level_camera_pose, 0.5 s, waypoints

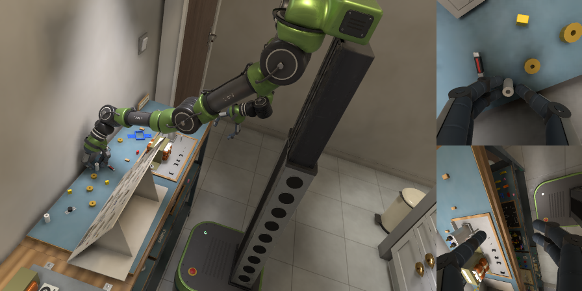R 213 879 1215, -33 94 8, 86 34 -38, 72, tips 0 -45 146, 12 44 147, -12 44 147. L -304 974 952, -1 100 1, -70 0 -71, 19, tips 0 19 146, 12 -18 147, -12 -18 147. Base. Camera 1021, 13 62 77, 98 -21 0
R553720554467594508586534462072t500500500i500500500m500500500 L424743488499600501430500429019t500500500i500500500m500500500 B500500500

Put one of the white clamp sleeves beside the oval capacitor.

L424743488499600501430500429000t500489500i500510500m500510500
